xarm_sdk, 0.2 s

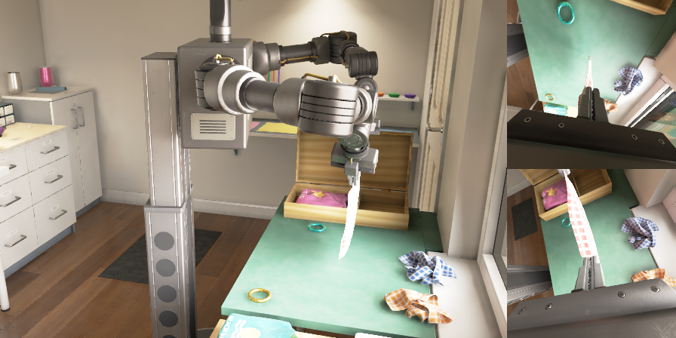R 422 -182 299, 12 56 -82, 95 -31 -8, 2. L 471 42 297, -4 -24 -97, 98 -20 1, 2. Base. Camera 209 -1473 742, -4 95 -31, 100 4 1
right.set_servo_cartesian([422.4, -182.2, 298.8, -174.6, -34.8, 68.6])
right.set_gripper_position(14)
left.set_servo_cartesian([470.9, 41.8, 296.8, 179.7, 14.3, 78.3])
left.set_gripper_position(13)
base.move(0.0, 0.0, 0.0)

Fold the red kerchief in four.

right.set_servo_cartesian([422.4, -182.2, 298.9, -174.6, -34.8, 68.7])
right.set_gripper_position(26)
left.set_servo_cartesian([470.9, 41.9, 296.8, 179.7, 14.3, 78.2])
left.set_gripper_position(26)
base.move(-0.2, 0.0, 0.0)
